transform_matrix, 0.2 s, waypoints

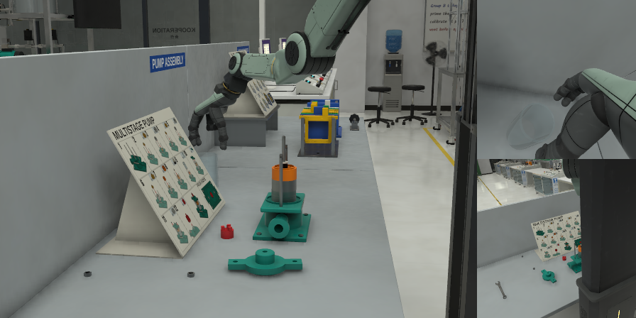R 579 -546 135, 0 0 -100, 87 -49 0, 92, tips 20 1 149, 31 112 150, 8 112 150, -13 48 80. Base. Camera 158 1218 448, 18 -96 -20, -98 -18 -1
matrix: 0.491 0.871 0.001 0.579 0.871 -0.491 0.003 -0.546 0.003 -0.001 -1.000 0.135; gripper: 0.092; thumb: 0.020 0.001 0.149; index: 0.031 0.112 0.150; middle: 0.008 0.112 0.150; ring: -0.013 0.048 0.080
base: 0.000 0.000 0.000

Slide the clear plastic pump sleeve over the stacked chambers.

matrix: 0.490 0.872 0.001 0.586 0.872 -0.490 0.001 -0.534 0.002 0.000 -1.000 0.119; middle: 0.008 0.111 0.150; ring: -0.013 0.049 0.080
